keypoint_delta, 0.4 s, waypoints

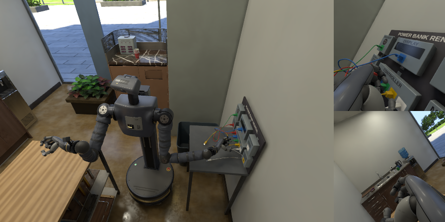R -699 692 559, -86 16 -48, -51 -23 83, 17, tips 17 24 106, 17 69 107, 6 43 74, -10 41 66, -21 39 60. L 466 1014 820, 97 22 -8, -16 34 -93, 22, tips 17 -21 107, 17 -73 108, 7 -43 74, -10 -40 66, -22 -39 60. Base. Camera 1142, -2 63 78, 100 3 0

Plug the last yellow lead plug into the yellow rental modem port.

R501500499502501496497499504t499501500i499500500m500500500r500500500l500500500 L503432581439549422479549415t500501500i500499500m499500500r500500500l500500500 B500500500
